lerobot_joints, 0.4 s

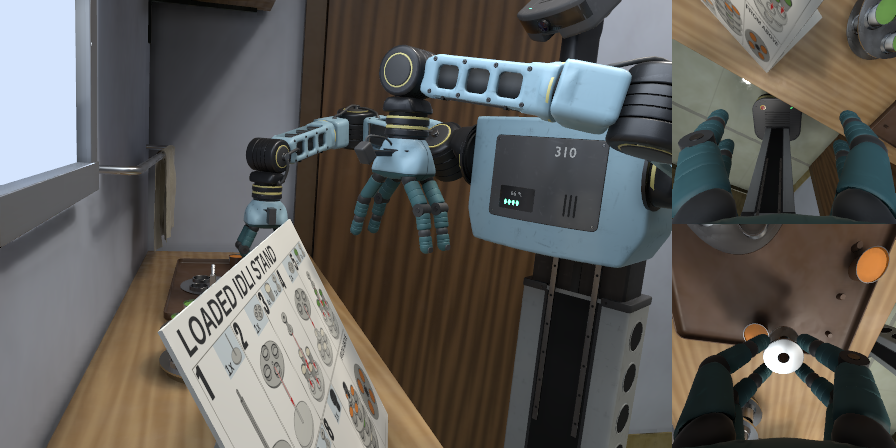R joints 39 101 -49 116 -86 77 39, 359 -449 105, 0 0 -100, -93 36 0, 27, tips 19 -22 131, 19 21 131, -19 20 131, -19 -21 131. L joints 104 6 -85 87 -76 97 -8, 408 -58 246, 0 0 -100, 0 -100 0, 112, tips 19 66 131, 19 -66 131, -19 -66 131, -19 66 131. Torso joints 666. Base. Camera 1002 455 386, -67 -72 -17, -74 67 7
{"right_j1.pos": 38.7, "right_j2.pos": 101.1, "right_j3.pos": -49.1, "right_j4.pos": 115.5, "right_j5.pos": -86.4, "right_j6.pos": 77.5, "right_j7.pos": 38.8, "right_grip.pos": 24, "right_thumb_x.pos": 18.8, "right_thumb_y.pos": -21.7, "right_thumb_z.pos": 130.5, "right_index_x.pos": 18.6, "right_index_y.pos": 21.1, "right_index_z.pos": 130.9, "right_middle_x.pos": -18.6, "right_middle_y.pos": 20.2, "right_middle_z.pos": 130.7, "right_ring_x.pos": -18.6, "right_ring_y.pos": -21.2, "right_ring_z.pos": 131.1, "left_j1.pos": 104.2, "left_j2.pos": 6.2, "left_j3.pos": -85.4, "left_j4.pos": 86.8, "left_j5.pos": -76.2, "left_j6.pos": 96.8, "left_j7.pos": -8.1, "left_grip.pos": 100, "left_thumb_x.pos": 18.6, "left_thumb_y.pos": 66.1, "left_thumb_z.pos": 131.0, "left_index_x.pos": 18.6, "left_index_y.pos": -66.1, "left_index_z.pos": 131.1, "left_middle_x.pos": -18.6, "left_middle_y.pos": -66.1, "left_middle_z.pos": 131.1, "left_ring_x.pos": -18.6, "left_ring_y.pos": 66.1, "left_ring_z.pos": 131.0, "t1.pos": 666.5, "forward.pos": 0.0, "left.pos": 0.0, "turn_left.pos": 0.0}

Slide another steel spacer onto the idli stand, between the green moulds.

{"right_j1.pos": 54.1, "right_j2.pos": 73.8, "right_j3.pos": -43.4, "right_j4.pos": 102.7, "right_j5.pos": -96.7, "right_j6.pos": 103.4, "right_j7.pos": 38.0, "right_grip.pos": 10, "right_thumb_x.pos": 18.7, "right_thumb_y.pos": -20.3, "right_thumb_z.pos": 129.8, "right_index_x.pos": 18.6, "right_index_y.pos": 15.9, "right_index_z.pos": 129.5, "right_middle_x.pos": -18.6, "right_middle_y.pos": 16.5, "right_middle_z.pos": 129.3, "right_ring_x.pos": -18.6, "right_ring_y.pos": -15.8, "right_ring_z.pos": 129.6, "left_j1.pos": 104.1, "left_j2.pos": 6.4, "left_j3.pos": -85.4, "left_j4.pos": 87.0, "left_j5.pos": -76.2, "left_j6.pos": 96.7, "left_j7.pos": -8.0, "left_grip.pos": 100, "left_thumb_x.pos": 18.6, "left_thumb_y.pos": 66.1, "left_thumb_z.pos": 131.0, "left_index_x.pos": 18.6, "left_index_y.pos": -66.1, "left_index_z.pos": 131.1, "left_middle_x.pos": -18.6, "left_middle_y.pos": -66.1, "left_middle_z.pos": 131.1, "left_ring_x.pos": -18.6, "left_ring_y.pos": 66.1, "left_ring_z.pos": 131.0, "t1.pos": 667.2, "forward.pos": 0.0, "left.pos": 0.1, "turn_left.pos": 0.0}
